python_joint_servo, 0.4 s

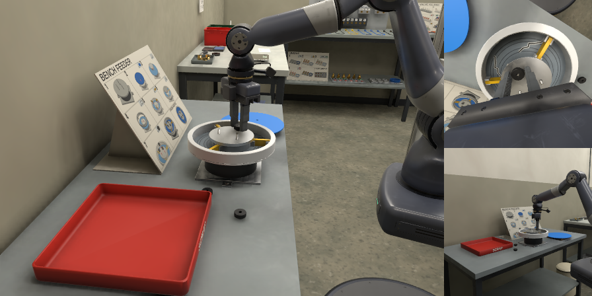R joints -16 38 68 0 74 136, 556 141 118, -1 0 -100, -86 51 1, 31. Torso joints 455. Camera 216 1001 479, 37 -83 -42, -91 -42 1
arm.servo_j([-0.276, 0.667, 1.186, 0.001, 1.295, 2.378])
arm.gripper.move(0.031)
torso.move(0.455)

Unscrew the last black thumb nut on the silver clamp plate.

arm.servo_j([-0.276, 0.669, 1.185, 0.002, 1.295, 2.915])
